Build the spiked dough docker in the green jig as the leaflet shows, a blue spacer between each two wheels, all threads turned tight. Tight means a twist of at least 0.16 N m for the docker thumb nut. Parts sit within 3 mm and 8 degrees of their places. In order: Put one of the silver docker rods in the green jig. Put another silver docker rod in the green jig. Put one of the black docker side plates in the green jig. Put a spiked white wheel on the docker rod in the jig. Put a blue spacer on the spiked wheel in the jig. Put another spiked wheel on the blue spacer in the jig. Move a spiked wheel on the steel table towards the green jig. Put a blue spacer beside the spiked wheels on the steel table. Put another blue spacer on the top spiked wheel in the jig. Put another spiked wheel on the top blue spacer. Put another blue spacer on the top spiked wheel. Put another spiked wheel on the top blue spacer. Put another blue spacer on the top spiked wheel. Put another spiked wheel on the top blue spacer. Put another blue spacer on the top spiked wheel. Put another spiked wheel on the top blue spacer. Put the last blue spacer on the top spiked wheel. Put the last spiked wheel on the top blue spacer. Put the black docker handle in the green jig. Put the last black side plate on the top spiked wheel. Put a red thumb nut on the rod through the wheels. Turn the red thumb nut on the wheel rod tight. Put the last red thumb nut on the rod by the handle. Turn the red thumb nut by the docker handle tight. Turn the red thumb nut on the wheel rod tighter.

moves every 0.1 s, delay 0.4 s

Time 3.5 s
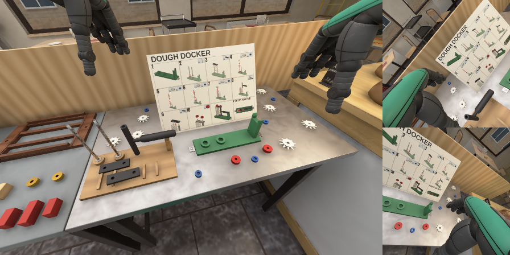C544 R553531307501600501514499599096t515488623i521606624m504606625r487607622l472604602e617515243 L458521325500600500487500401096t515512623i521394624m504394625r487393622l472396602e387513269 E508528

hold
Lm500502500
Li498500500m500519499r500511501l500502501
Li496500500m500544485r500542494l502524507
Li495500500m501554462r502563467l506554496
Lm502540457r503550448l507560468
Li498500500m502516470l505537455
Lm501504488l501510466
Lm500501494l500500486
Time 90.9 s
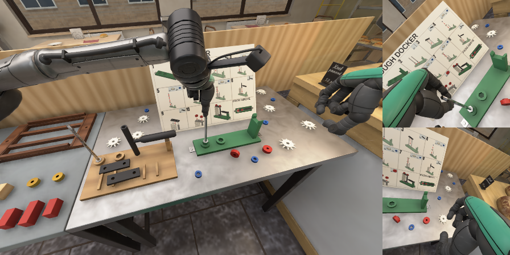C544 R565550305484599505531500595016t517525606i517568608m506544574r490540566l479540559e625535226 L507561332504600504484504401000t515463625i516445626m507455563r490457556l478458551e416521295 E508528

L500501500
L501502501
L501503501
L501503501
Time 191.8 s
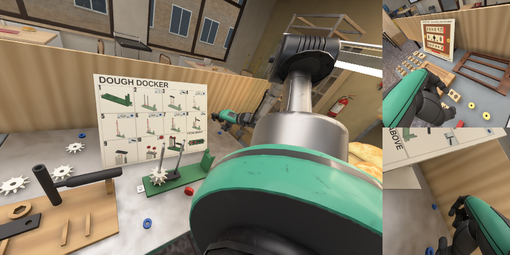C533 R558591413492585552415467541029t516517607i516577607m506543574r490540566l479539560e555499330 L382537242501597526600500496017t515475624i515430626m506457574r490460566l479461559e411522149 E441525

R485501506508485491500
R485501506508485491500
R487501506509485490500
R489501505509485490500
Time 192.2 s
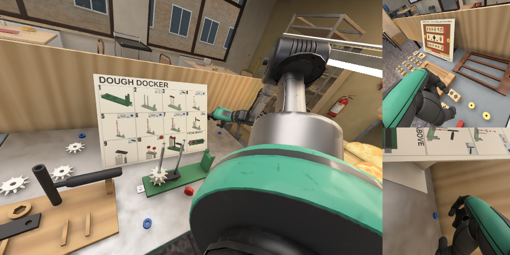C533 R551591415491579560404476517029t516517607i516577607m506543574r490540566l479539560e554501331 L382537242501597526600500496017t515475624i515430626m506457574r490460566l479461559e411522148 E441525

R490502505508487492500
R491504506506489493500e495507505
R491508509504492495500e495511507
R489513513e499517509
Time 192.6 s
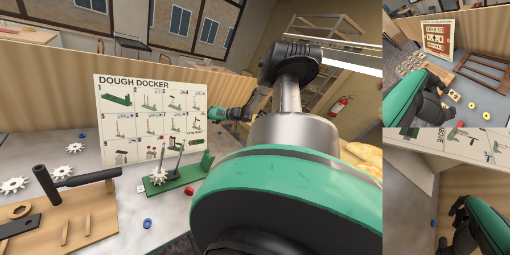C533 R545591418488573568401490493029t516517607i516577607m506543574r490540566l479539560e553503333 L382537242501597526600500496017t515475624i515430626m506457574r490460566l479461559e411522148 E441525

R491517515e502521509
R494518515
R497514511
R499506505
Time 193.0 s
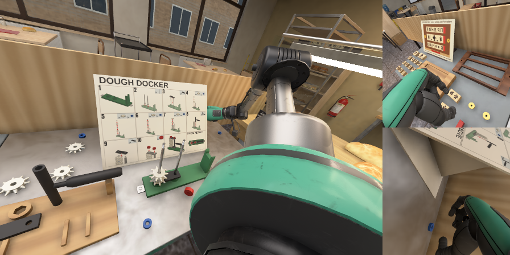C533 R540594422484568571402500478029t516517607i516577607m506543574r490540566l479539560e551508336 L382537242501597526600500496017t515475624i515430626m506457574r490460566l479461559e411522149 E441525

hold
hold
hold
Rt501506499i500495500
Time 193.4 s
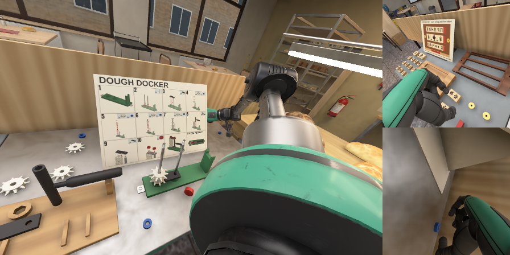C533 R538600427484569571402500478029t516517607i516577607m506543574r490540566l479539560e553515338 L382537242501597526600500496017t515475624i515430626m506457574r490460566l479461559e411522148 E441525

hold
Ri501495500
Ri500497501
hold
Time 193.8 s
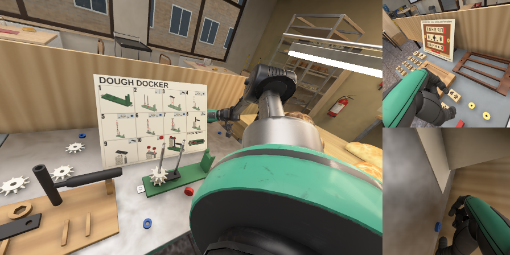C533 R538600428484568571402500478027t516518607i516576607m506543574r490540566l479539560e553515338 L382537242501597526600500496017t515475624i515430626m506457574r490460566l479461559e411522148 E441525

Rt500501500i500499500
Rt500499500i500498499
Rt500501500i501496499m500500499r500500499l500500499
R499501503t501500500i500499500m499500500r500500501l500501500
R498504507t501501500i500501500r500500501l500501500
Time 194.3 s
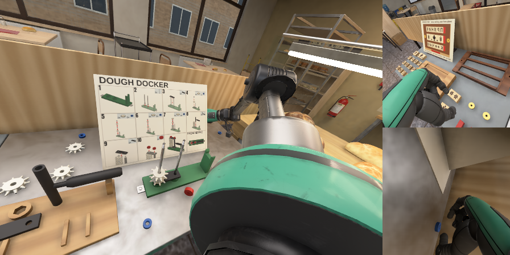C533 R538600428484568571402500478019t516523606i517570608m506543574r490540566l479539560e553515338 L382537242501597526600500496017t515475624i515430626m506457574r490460566l479461559e411522148 E441525

R497506510m500500501l500500501
R496507510
R497506508
R498506505
R499506504
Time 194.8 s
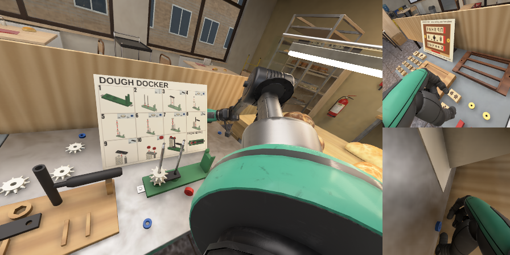C533 R537602430484568571402500478018t517524606i517569607m506543574r490540566l479540560e553518339 L382537242501597526600500496017t515475624i515430626m506457574r490460566l479461559e411522149 E441525

R499505504
R500504503
hold
hold
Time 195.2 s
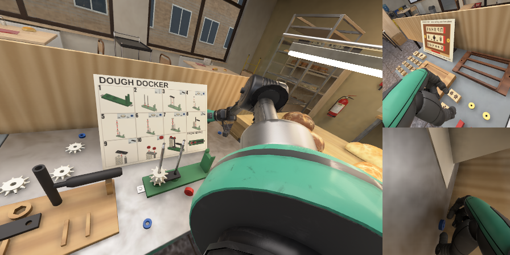C533 R536605433484568571402500478018t517524606i517569607m506543574r490540566l479539560e553523340 L382537242501597526600500496017t515475624i515430626m506457574r490460566l479461559e411522149 E441525

hold
hold
Rt500503500i500498500
Rt500508500i501492500
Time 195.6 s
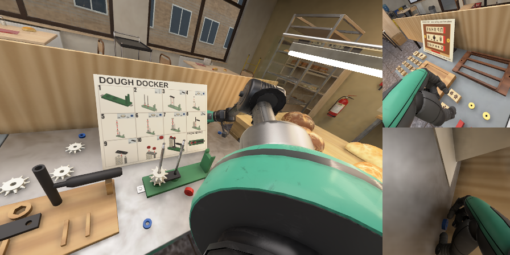C533 R536606434484568571402500478018t517524606i517569607m506543574r490540566l479539560e554525340 L382537242501597526600500496017t515475624i515430626m506457574r490460566l479461559e411522149 E441525

Ri500496500l500500499
Rt500502499i500498499m500500499r500500498
Rt500497500i500498500m500501500r500500499
Rt500500501i500496500
Rt500502501i500496501r500500501
Rt500504500i500496500
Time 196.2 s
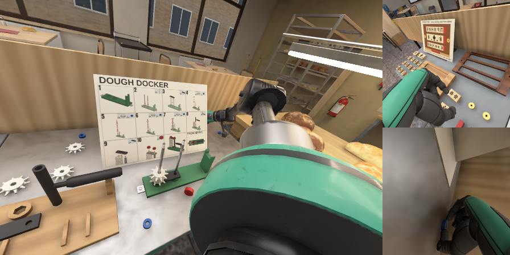C533 R536606434484568571402500478009t517530606i518565607m506543574r490540566l478539559e554525340 L382537242501597526600500496017t515475624i515430626m506457574r490460566l479461559e411522149 E441525

Rt500501499i500499499
Rt501503498i501497498m500500498r500500498l501500499
Rt501504497i501495497m500500497r500500497l501500497
Rm500500497r500500497
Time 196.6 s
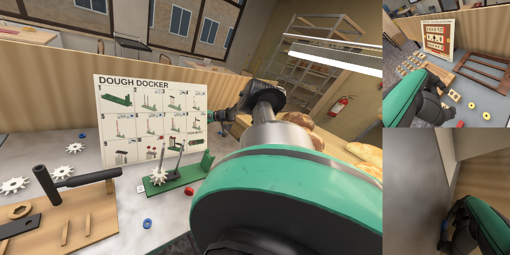C533 R535606434484568571402500478008t517530607i518562608m506544574r490540566l478539559e554525340 L382537242501597526600500496017t515475624i515430626m506457574r490460566l479461559e411522149 E441525

Rt501505498i501494498m500500497r500500497l501500497
Rt500505498m500500497r500500497
Rm500500497r500500497l500501498
R501499499m500500497r500500497l500500498
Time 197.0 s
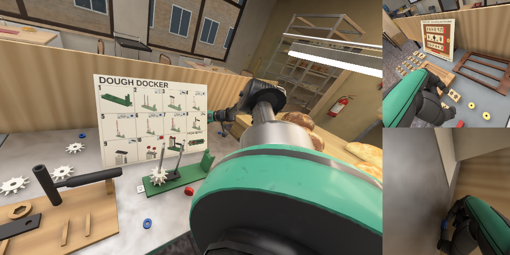C533 R536606434484568571402500478007t518531606i518562607m506544571r490540563l479539557e554525340 L382537242501597526600500496017t515475624i515430626m506457574r490460566l479461559e411522149 E441525

R502493496
R505487491m500500497r500501497l500501498
R511486484
R517490477500499500500m500500497e502478493
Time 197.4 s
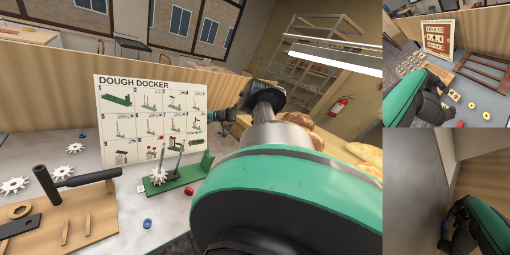C533 R536606434484568571402500478007t518531607i518562608m506544568r491540560l479540554e554524340 L382537242501597526600500496017t515475624i515430626m506457574r490460566l479461559e411522149 E441525

R523495468m500501498r499501499l500501499e502477492
R528497461500499500500e503477491
R531498457500498500500e504479490
R531499456m500500499r500502499e504483491
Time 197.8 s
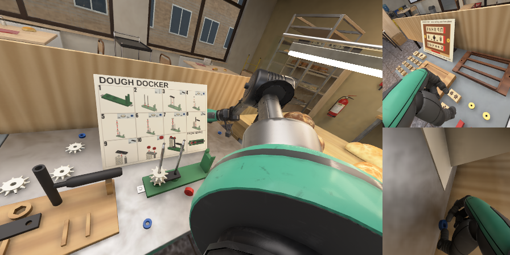C533 R540601427484568571403500478007t518531607i518561608m506544564r491541557l479541552e554516338 L382537242501597526600500496017t515475624i515430626m506457574r490460566l479461559e411522149 E441525

R527499454500498500500e502483491
R521499451e500483491
R514498449500498500500
R508498447
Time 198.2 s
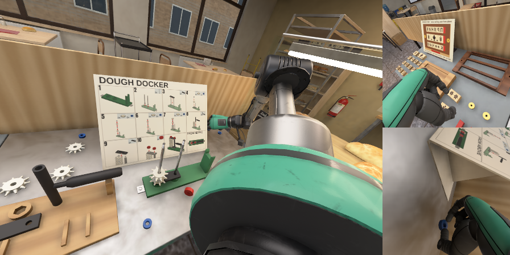C533 R552600410482568571403500476007t518531607i518561608m506545563r490542556l478541551e556506334 L382537242501597526600500496017t515475624i515430626m506457574r490460566l479461559e411522149 E441525

R503498446499498500500
R500499447499498499500
R498499451e492488494
R498500458500498500500e494493496
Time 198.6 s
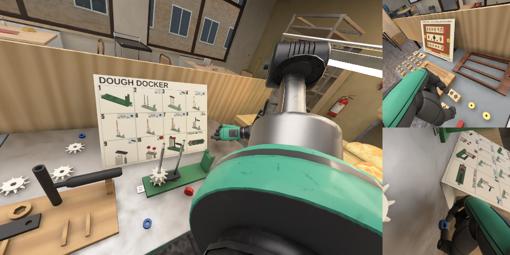C533 R559599388481567571403500474007t518531607i518561608m506545562r490543556l478541551e555499329 L382537242501597526600500496017t515475624i515430626m506457574r490460566l479461559e411522149 E441525

R499505470
R499510482
R499513492499499500500t500503498i501495497
R500515497t500501499i500496498m500500501
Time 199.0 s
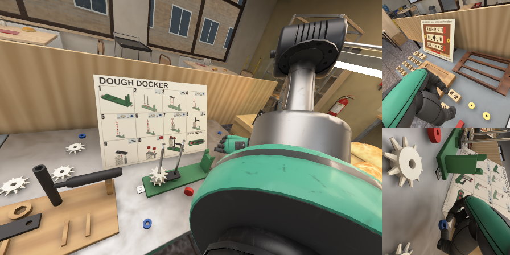C532 R559599368480567571404500473007t518531607i518561608m506545562r490543556l478541551e553493326 L382537242501597526600500496017t515475624i515430626m506457574r490460566l479461559e411522149 E441525

R500510499i500497498m500499503r500499502l500500501
Rm500499504r500499503l500499502
Rl501499502
Rm500500502r500500502l501499502
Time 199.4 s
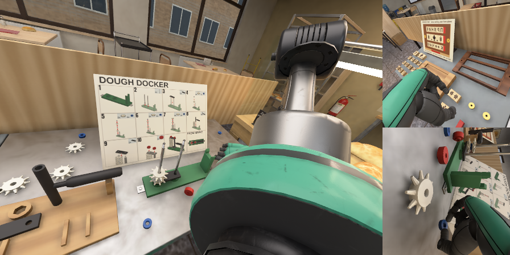C533 R559603363479568570404500471007t518531607i518561608m506545562r490543556l478541551e555496327 L382537242501597526600500496017t515475624i515430626m506457574r490460566l479461559e411522149 E441525

hold
R500501500
R500503500
R500504500i501496499
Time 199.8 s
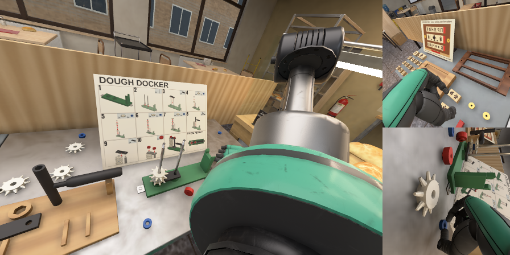C533 R559604363479568570404500471007t518531607i518562607m506544566r490542559l479540554e556496327 L382537242501597526600500496017t515475624i515430626m506457574r490460566l479461559e411522149 E441525

R500503500t500502499
R500500500m500500499r500500499l500500499
Ri500496498l500501499
Rm500500498r500500498
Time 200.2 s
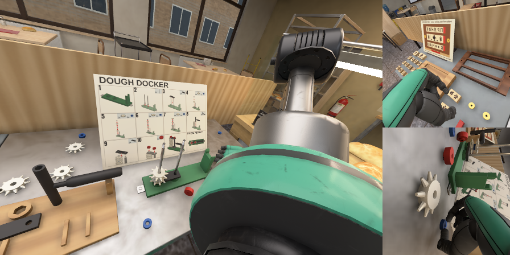C533 R558605363479568570404500471007t518531607i518561607m506544567r490542560l479540554e556497328 L382537242501597526600500496017t515475624i515430626m506457574r490460566l479461559e411522149 E441525

Rl500501499
Ri501496498
hold
hold
Rt500501499i500498499
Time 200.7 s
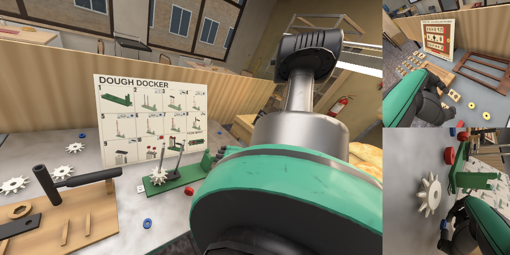C533 R558605363479568570404500471007t518531607i518561608m506544565r490542558l478541553e556497328 L382537242501597526600500496017t515475624i515430626m506457574r490460566l479461559e411522149 E441525

R501500500t500499500i499500500
Ri500501500
Rt500498500i500502500
Rt500497500i500503500
Rt500496500i500504500
Rt499495500i499506500m500499504r500500502l500499502
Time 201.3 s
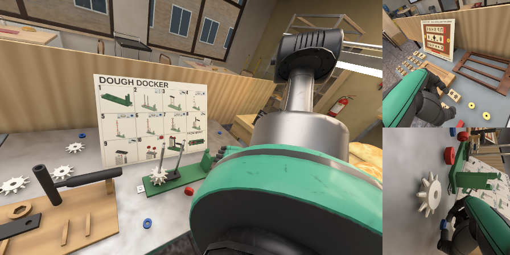C533 R559605363479568570404500471008t517530607i518562608m506544565r490542558l478541553e556497328 L382537242501597526600500496017t515475624i515430626m506457574r490460566l479461559e411522149 E441525

Ri499505500m500500506l501498505
Rm500500506r500499506
R500499500m500500505l500500503
R500492500r500499504l500500502
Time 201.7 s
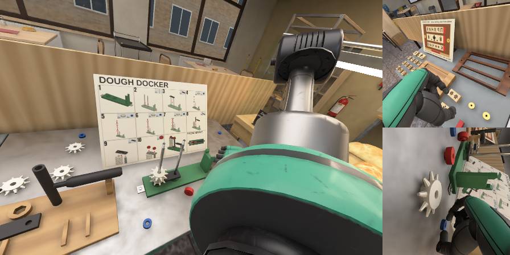C533 R559605363479568570404500471014t517526607i518567608m506544566r490542558l478541553e556497327 L382537242501597526600500496017t515475624i515430626m506457574r490460566l479461559e411522149 E441525

R500481501m500500502l500500502
R497473504r500500502
R494471509
R491467517
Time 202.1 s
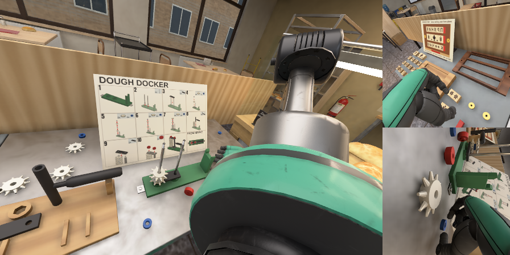C533 R559604363479568570404500471018t517524607i517570608m506543573r490541564l478540558e556496327 L382537242501597526600500496017t515475624i515430626m506457574r490460566l479461559e411522148 E441525

R488461524
R489468521e497481481
R495485511e509489486
R500497503500500501500e509497494
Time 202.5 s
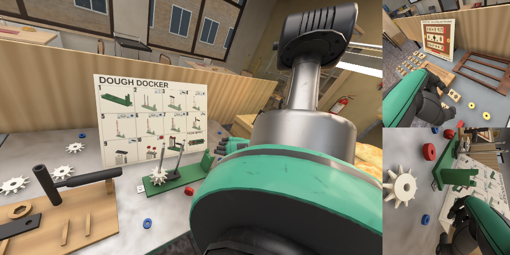C533 R556592367479568570404500471018t517524607i517570608m506543574r490541566l479540559e550488322 L382537242501597526600500496017t515475624i515430626m506457574r490460566l479461559e411522149 E441525

hold
R500500500
hold
hold
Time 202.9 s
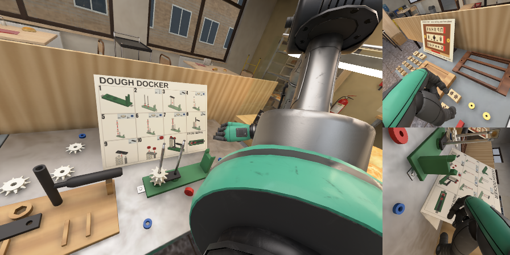C532 R554584372479568570404500471018t517524607i517570608m506543574r490541566l479540559e549483317 L382537242501597526600500496017t515475624i515430626m506457574r490460566l479461559e411522149 E441525

hold
R501500501500501500500
R501501502499502500500e505499498
R502502504498503500500e510499496
R503502505498505501500e513499494
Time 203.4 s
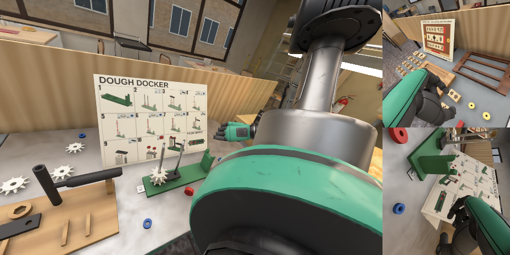C533 R554584372479568570404500471018t517524607i517570608m506543574r490541566l479540559e550483317 L382537242501597526600500496017t515475624i515430626m506457574r490460566l479461559e411522149 E441525

R504503507497507501500e515500493
R505504508496508501500e517500491
R505504510496510501500e521500490
R506504511496511502500e523501488
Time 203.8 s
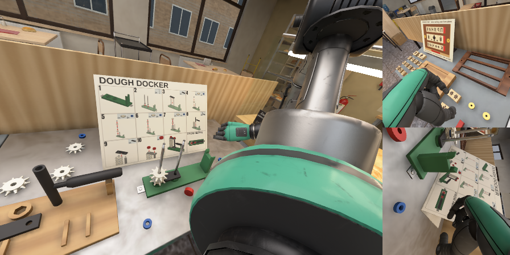C533 R555585374482569570403499476018t517524607i517570608m506543574r490541566l479540559e553482315 L382537242501597526600500496017t515475624i515430626m506457574r490460566l479461559e411522149 E441525

R507503513495513502500e526502487
R508505514495515503500e528505486
R507504515495516504500e530507485
R507504516494517505500e531511485
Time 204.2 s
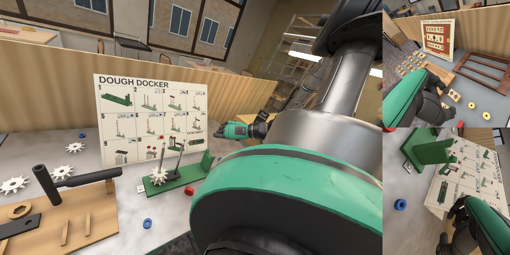C533 R557586378490573568401496490018t517524607i517570608m506543574r490541566l479540559e562482311 L382537242501597526600500496017t515475624i515430626m506457574r490460566l479461559e411522148 E441525

R507502518494518506500e532513484
R508502518494520506500e532517484
R508501519494521507500e532520484
R507500519495522509500e532524485
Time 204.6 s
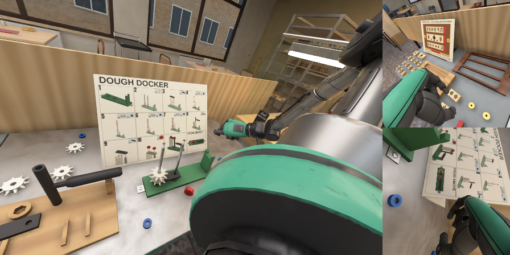C533 R561589384501578562401490513018t517524607i517570608m506543574r490541566l479540559e574486305 L382537242501597526600500496017t515475624i515430626m506457574r490460566l479461559e411522149 E441525

R507499520495524510500e531527486
R507498519494525511500e529531487
R507497519494525513500e526534488
R507496518495525514500e524537490
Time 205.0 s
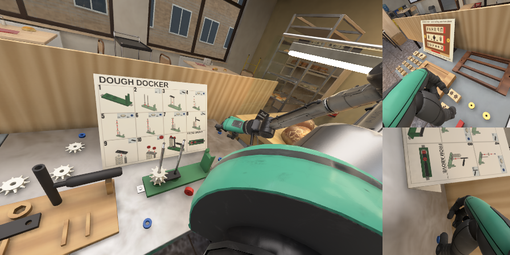C533 R564590392509584554412482543018t517524607i517570608m506543574r490541566l479540559e587494299 L382537242501597526600500496017t515475624i515430626m506457574r490460566l479461559e411522149 E441525

R506495517495526514500e521538492
R506493516495526515500e519540494
R506492515495525516500e515541496
R506492513496525516500e511541498
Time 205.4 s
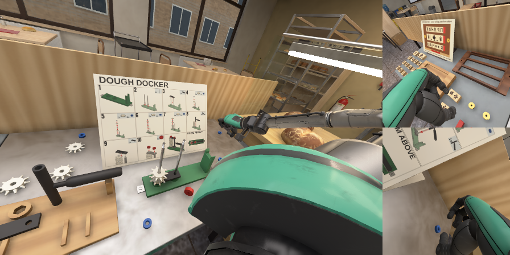C533 R568589400511590542438473574018t517524607i517570608m506543574r490541566l479540559e598507295 L382537242501597526600500496017t515475624i515430626m506457574r490460566l479461559e411522148 E441525

R505492512496525516500e507539500
R505491510496525516500e504537502
R505491508495523516500e502535504
R504491506495522516500e500533504
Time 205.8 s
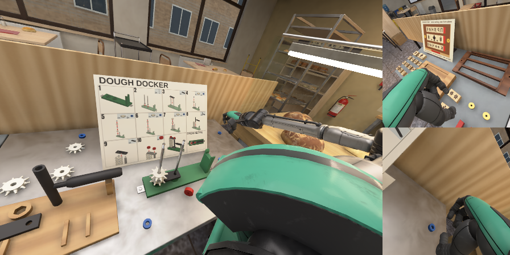C533 R570587406503595533477469592018t517524607i517570608m506543574r490541566l479540559e604524293 L382537242501597526600500496017t515475624i515430626m506457574r490460566l479461559e411522149 E441525

R504491505496521515500e497529507
R503492503496520514500e496526506
R502492502496518513500e495524507
R502493501496516512500e494521508
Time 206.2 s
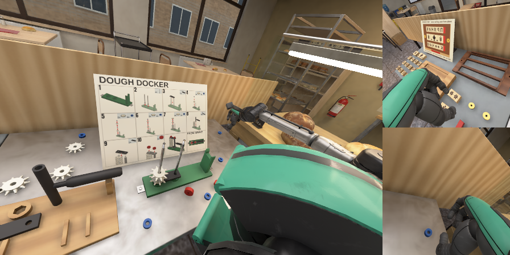C533 R571583409490596527517475595018t517524607i517570608m506543574r490541566l479540559e605539294 L382537242501597526600500496017t515475624i515430626m506457574r490460566l479461559e411522149 E441525

R503494501497515511500e494519507
R502494500497513510500e495515506
R501495500497511508500e494514506
R501496499498509507500e495511505
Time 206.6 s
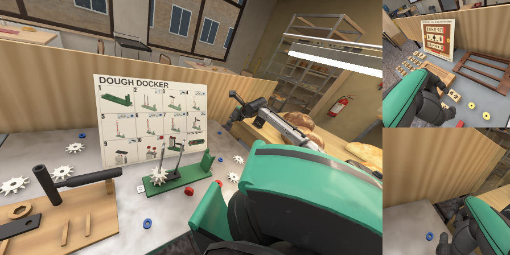C533 R572580410478594526547486587018t517524607i517570608m506543574r490541566l479540559e603549297 L382537242501597526600500496017t515475624i515430626m506457574r490460566l479461559e411522149 E441525

R501497499498507505500e496508504
R501497499499505504500
R500499500499503502500
R500498500
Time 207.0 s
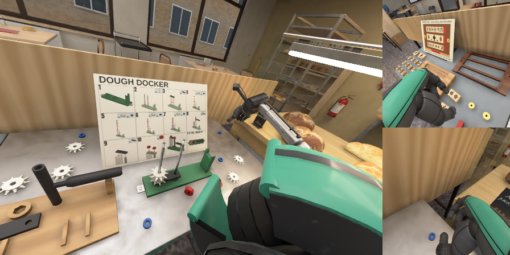C533 R573578410470591528562497578018t517524607i517570608m506543574r490541566l479540559e601555299 L382537242501597526600500496017t515475624i515430626m506457574r490460566l479461559e411522148 E441525

R500499500
hold
hold
R497512503500498500500
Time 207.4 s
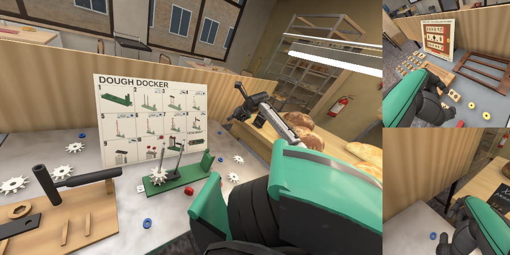C533 R573577410468591528566500575018t517524607i517570608m506543574r490541566l479540559e600556300 L382537242501597526600500496017t515475624i515430626m506457574r490460566l479461559e411522148 E441525

R494525506500496500500
R492537508500495500500e497508501
R491542507500495501500e496511501
R494539505
R498531502501499500500
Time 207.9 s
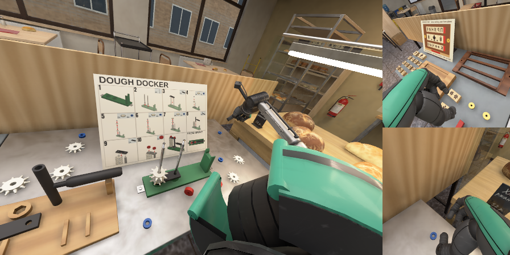C533 R572580411468591527565500576018t517524607i517570608m506543574r490541566l479540559e600556301 L382537242501597526600500496017t515475624i515430626m506457574r490460566l479461559e411522149 E441525

R499517500
hold
hold
hold
